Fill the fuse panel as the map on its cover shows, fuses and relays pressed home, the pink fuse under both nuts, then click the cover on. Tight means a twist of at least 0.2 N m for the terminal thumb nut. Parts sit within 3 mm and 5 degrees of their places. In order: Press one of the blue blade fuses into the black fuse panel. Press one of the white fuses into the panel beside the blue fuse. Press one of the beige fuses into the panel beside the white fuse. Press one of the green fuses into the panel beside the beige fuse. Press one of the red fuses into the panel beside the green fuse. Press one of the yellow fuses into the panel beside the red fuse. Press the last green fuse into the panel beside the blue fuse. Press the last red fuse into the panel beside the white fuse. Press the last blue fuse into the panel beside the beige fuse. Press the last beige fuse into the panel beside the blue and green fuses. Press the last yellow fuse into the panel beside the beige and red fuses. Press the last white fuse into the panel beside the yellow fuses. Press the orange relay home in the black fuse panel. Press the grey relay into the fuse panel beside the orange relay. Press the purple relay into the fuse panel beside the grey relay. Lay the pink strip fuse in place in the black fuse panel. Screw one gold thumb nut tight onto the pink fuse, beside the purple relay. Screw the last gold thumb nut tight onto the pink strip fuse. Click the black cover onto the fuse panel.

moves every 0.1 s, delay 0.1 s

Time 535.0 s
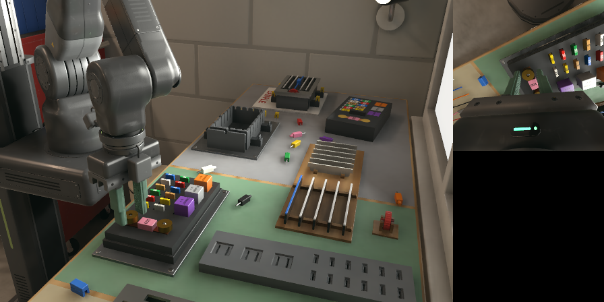C526 R458605399500600500562500579033e443466443

R500498500500453500500
R500499500500442500500
R500499501500440500500
R499499501500440500500
R499499501500441500500
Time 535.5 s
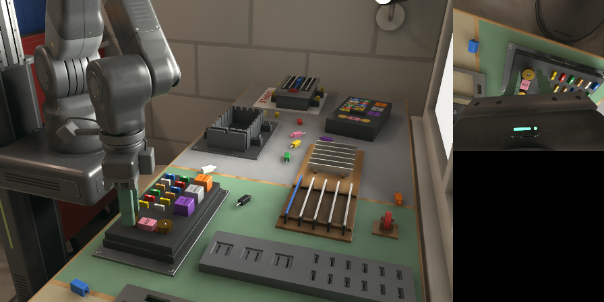C526 R458604399500600499474500597033e442466443

R500500501500441500500
R500500501500440500500
R500500501500440500500
R500499501500440500500
R500499501500440500500
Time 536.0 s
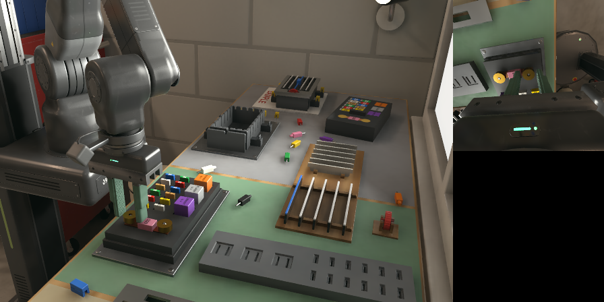C526 R458604399500600500402501519033e442466443

R499500500500440500500
R499500500500441500500
R500499501500441500500
R500499501500440500500
R500500501500440500500
